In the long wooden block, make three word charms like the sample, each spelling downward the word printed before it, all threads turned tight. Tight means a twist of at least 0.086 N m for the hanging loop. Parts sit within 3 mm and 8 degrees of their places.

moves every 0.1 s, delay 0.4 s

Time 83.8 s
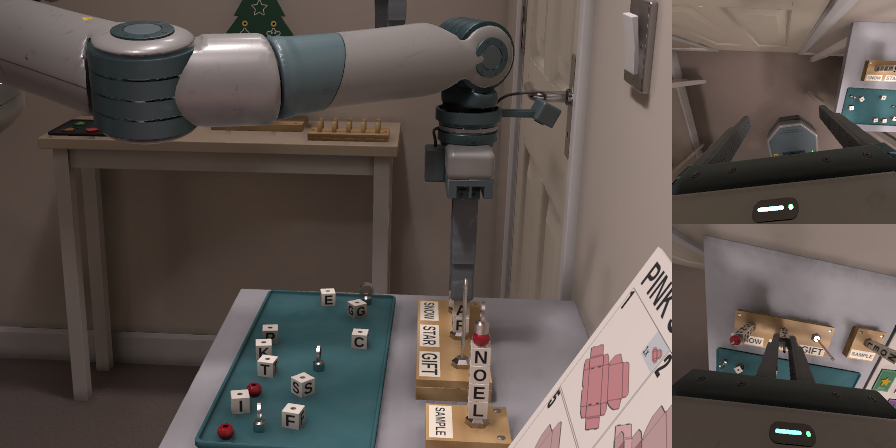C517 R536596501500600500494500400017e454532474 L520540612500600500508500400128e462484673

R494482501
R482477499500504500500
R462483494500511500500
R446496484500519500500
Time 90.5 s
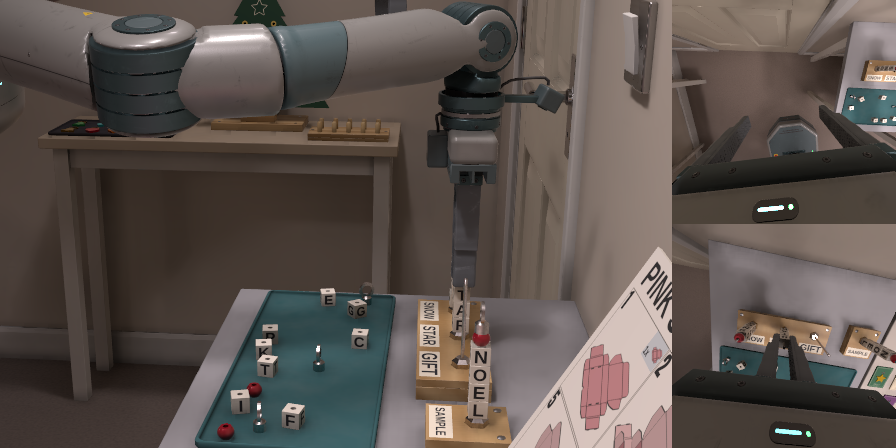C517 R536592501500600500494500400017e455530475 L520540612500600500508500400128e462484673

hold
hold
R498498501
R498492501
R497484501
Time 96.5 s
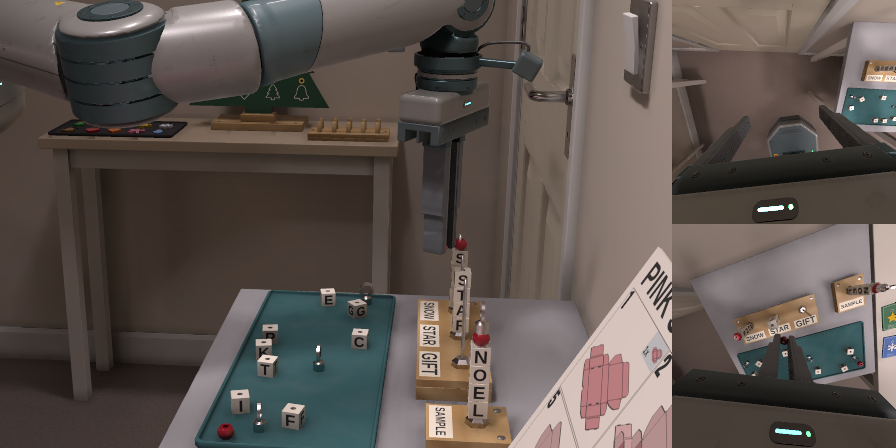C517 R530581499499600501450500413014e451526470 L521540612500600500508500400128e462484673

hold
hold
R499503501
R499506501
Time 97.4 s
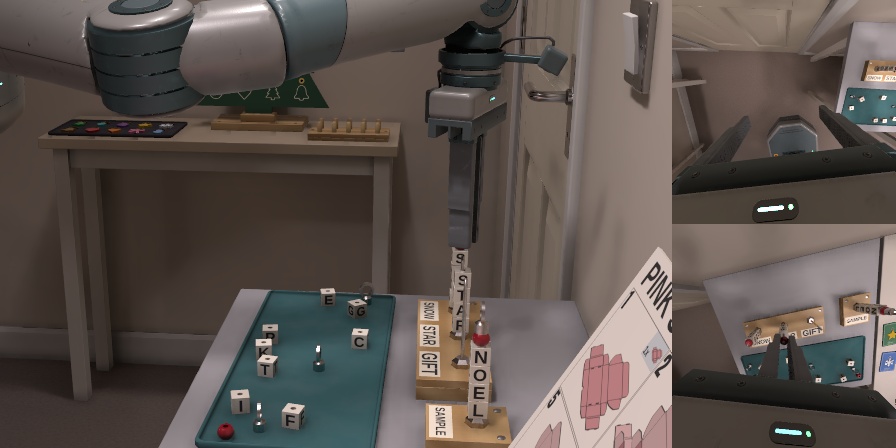C517 R536582501500600500457500410014e455526474 L520540612500600500508500400128e462484673

R499509501
R498506501
hold
hold
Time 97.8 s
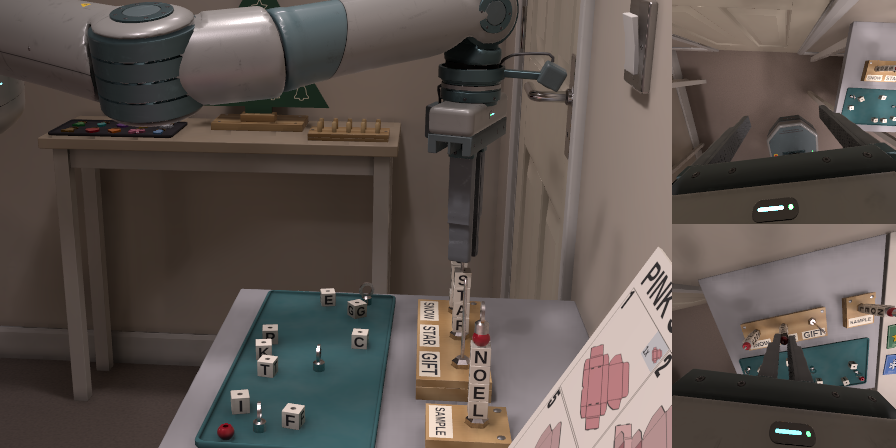C517 R536586501500600500457500410014e455528474 L521540612500600500508500400128e462484673

hold
hold
R499500501500499500512
hold
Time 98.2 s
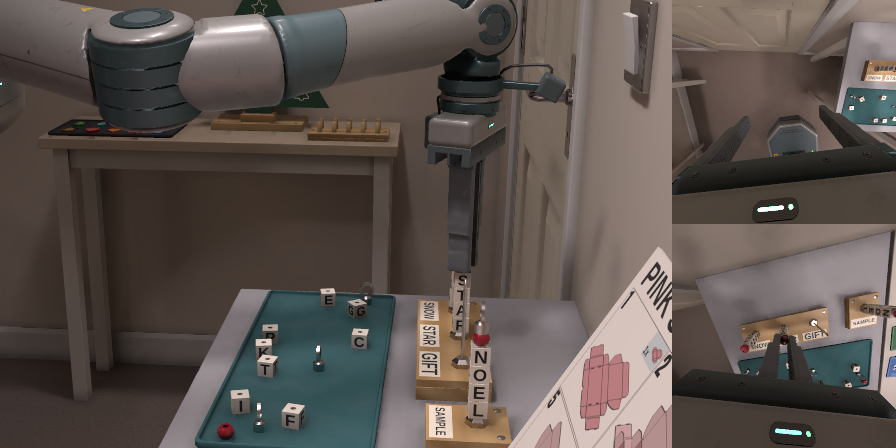C517 R536588501500600500457500410014e455529474 L520540612500600500508500400128e462484673

R499499501
hold
R498492501
R496482502
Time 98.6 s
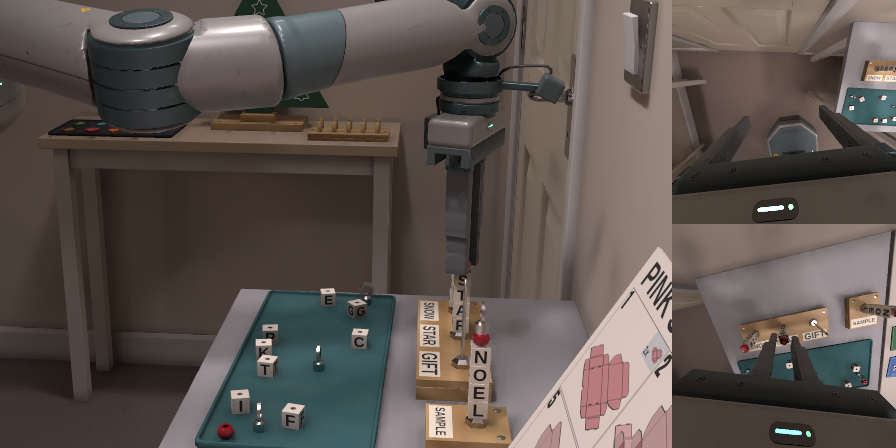C517 R536589501500600500457500410026e455529474 L521540612500600500508500400128e462484673

R485479504
R467483508500499500500
R450496504500497500500
R442510495500496500500
R440521486501495501500
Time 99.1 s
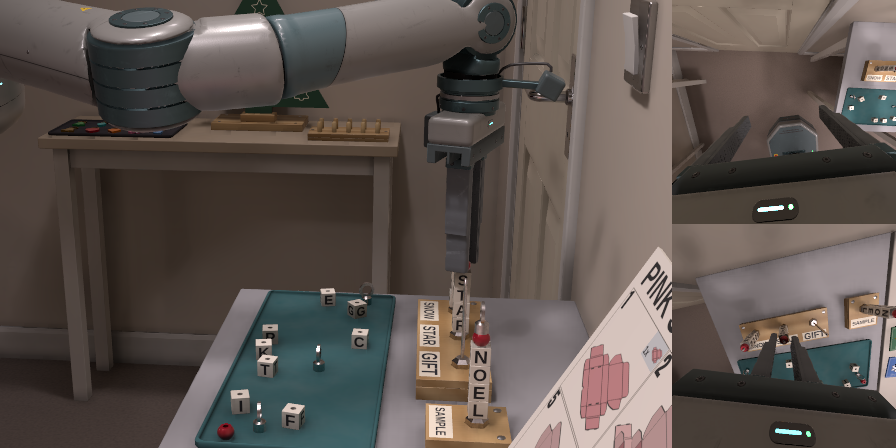C517 R535587501500600500457500410026e455528474 L521540612500600500508500400128e462484673

R440526480501494501500
R440527479501494501500
R440527478500494501500e451503465
R440527479500494501500e451499468
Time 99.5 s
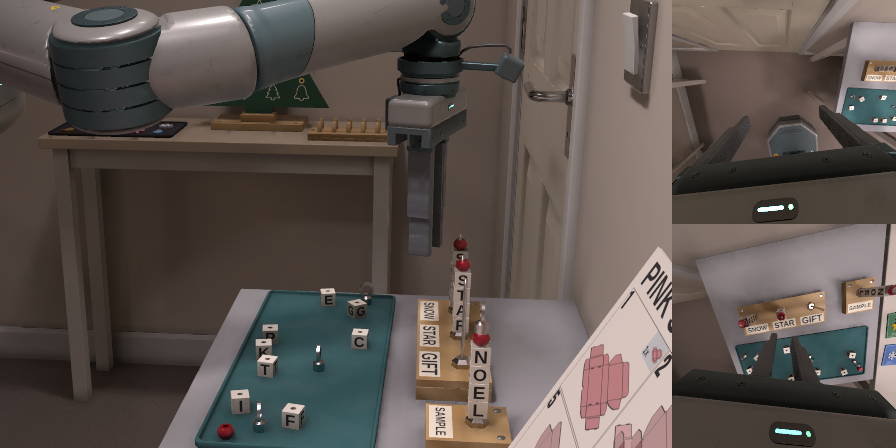C517 R523584502501600499460500409026e446528465 L520540612500600500508500400128e462484673

R441527478500494501500
R446525480500495501500
R455520484501496501500
R469513489501497501500
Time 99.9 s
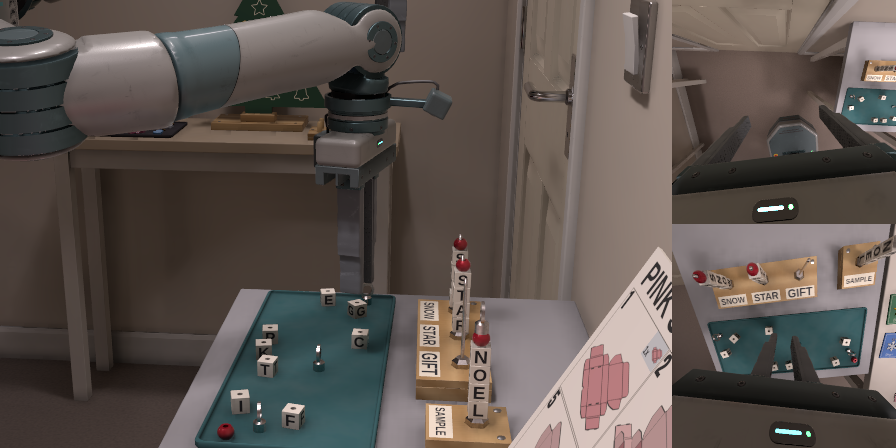C517 R504593496501600500466500406026e430531452 L521540612500600500508500400128e462484673

R483507495
R493502499500499500500
hold
hold
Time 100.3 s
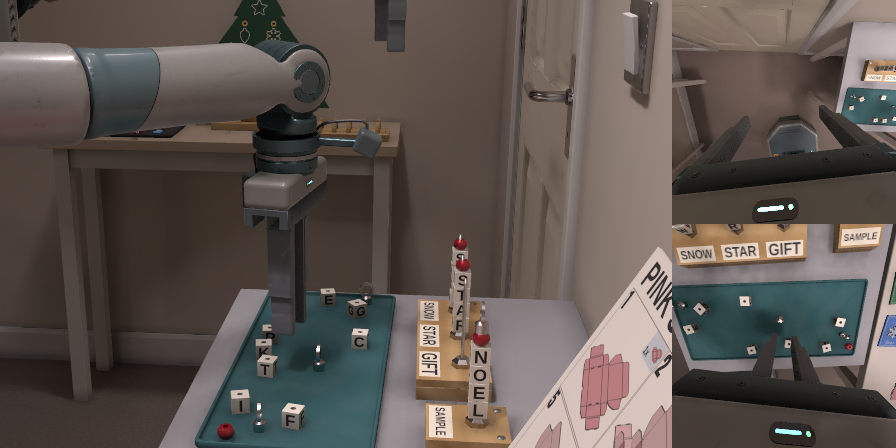C517 R486602489500600500471500404026e414530443 L520540612500600500508500400128e462484673

hold
R498506500500500500503
R498514500
R498520500
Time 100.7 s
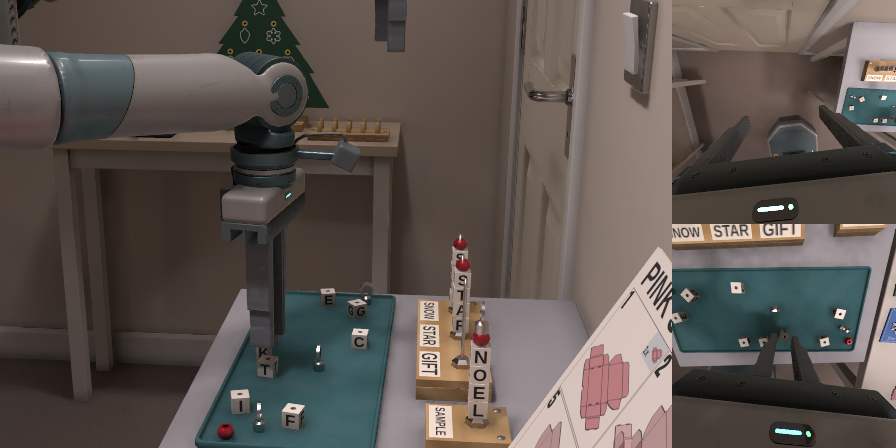C517 R482604488500600500473500404026e410529441 L521540612500600500508500400128e462484673

R499521501
R500517501
R499513501
R499507501
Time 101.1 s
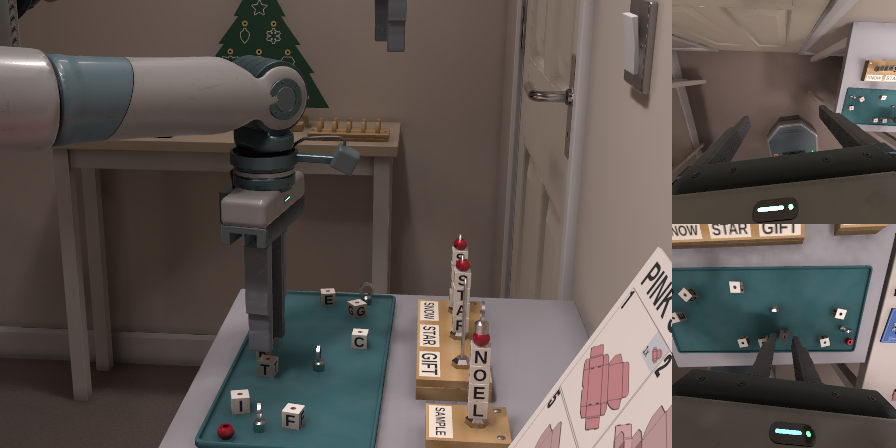C517 R482606487500600500473500404029e410530441 L520540612500600500508500400128e462484673

hold
hold
R499499501500499500471
hold
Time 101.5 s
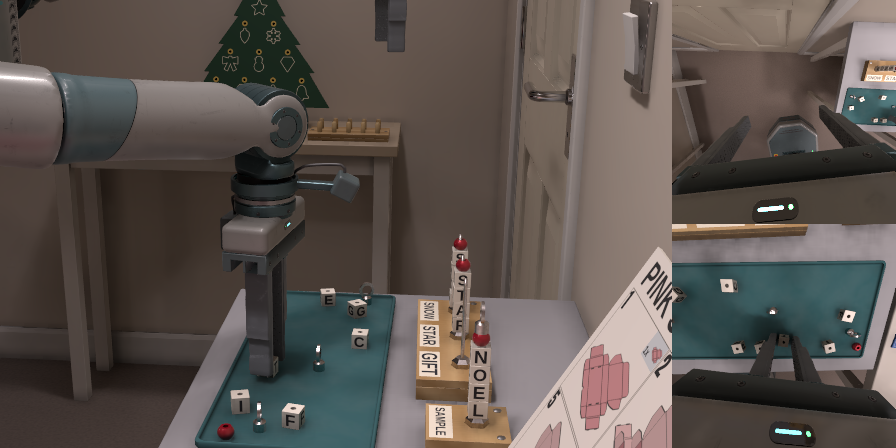C517 R482612487500600500473500404029e411532442 L521540612500600500508500400128e462484673

hold
hold
hold
hold
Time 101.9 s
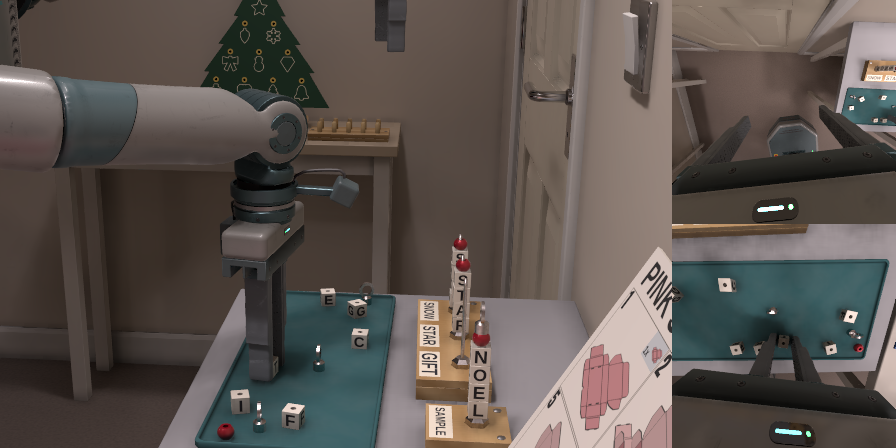C517 R482613487500600500473500404021e411532442 L520540612500600500508500400128e462484673

R500488501
R502478501
R516466499499499500500
R530462498499497500500
R545462497499495500500
R553464496500494500500
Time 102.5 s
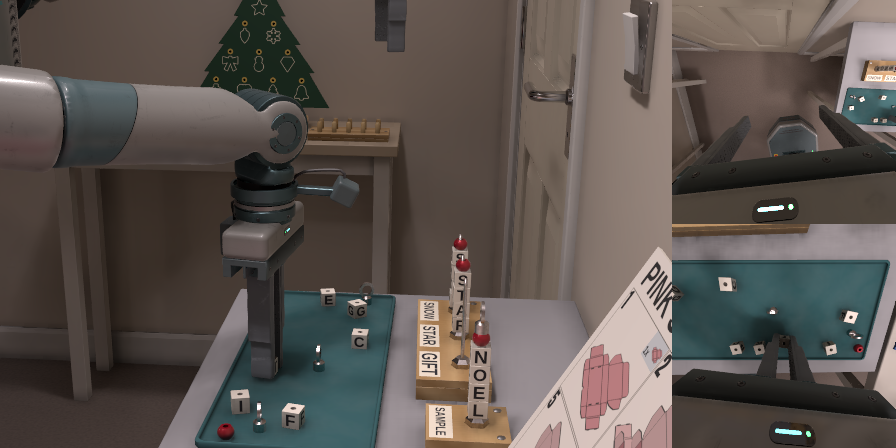C517 R482613487500600500474500403017e411532442 L520540612500600500508500400128e462484673

R557466496500493500500e544497524
R558467496500493499500e546495527
R557467496499493499500e547493530
R557467496499493499500e547491533
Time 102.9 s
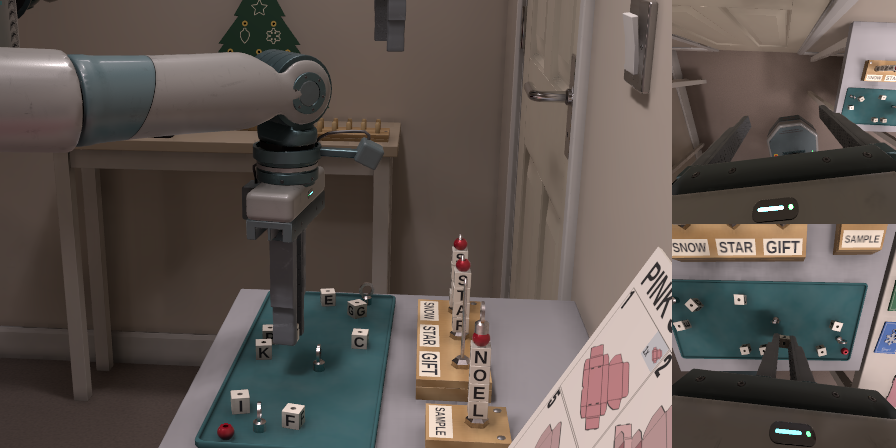C517 R490602487500600500476500403017e416531444 L520540612500600500508500400128e462484673

R558469495499493499500
R557471495499494499500
R549478496499495499500
R539485497499496499500
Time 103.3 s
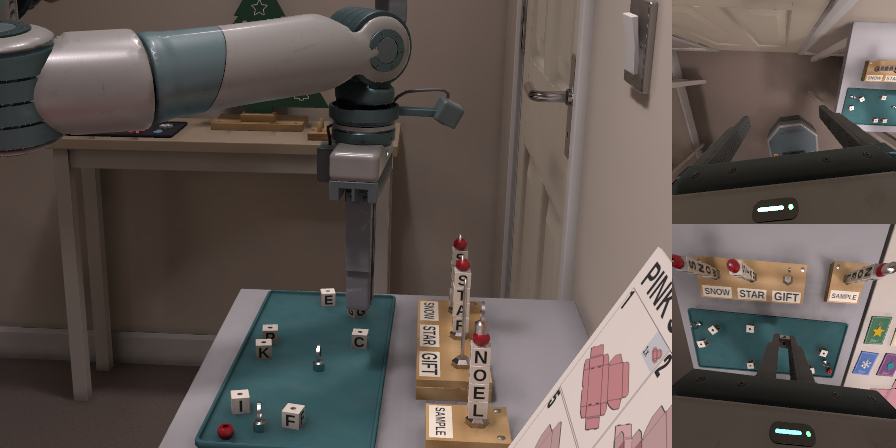C517 R509591485499600501484501401017e430529452 L521540612500600500508500400128e462484673

R523492498
hold
R502498500499499499500
hold
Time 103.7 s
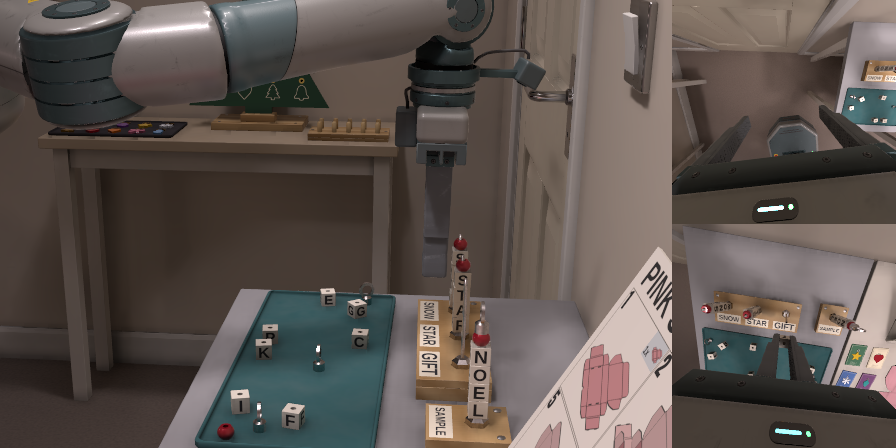C517 R528582483499600501491501400017e445525464 L521540612500600500508500400128e462484673

hold
hold
R499503502
R499507501
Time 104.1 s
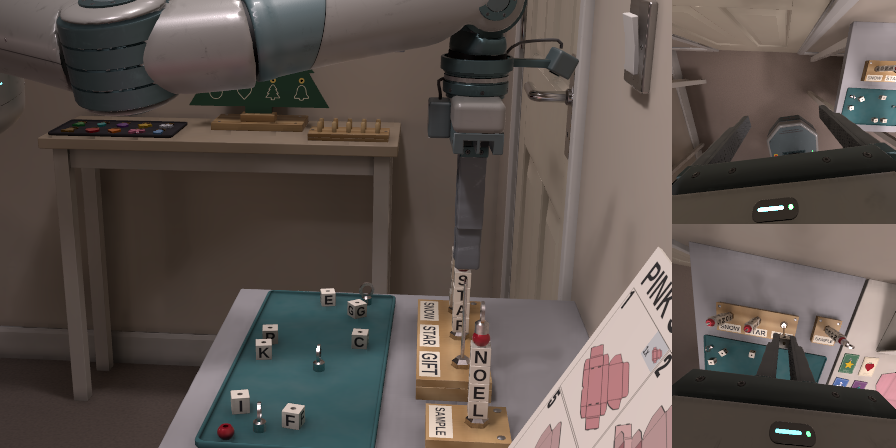C517 R534580482500600500494500400017e450524468 L521540612500600500508500400128e462484673

R499510501
R499512501
R499519501
R499528501
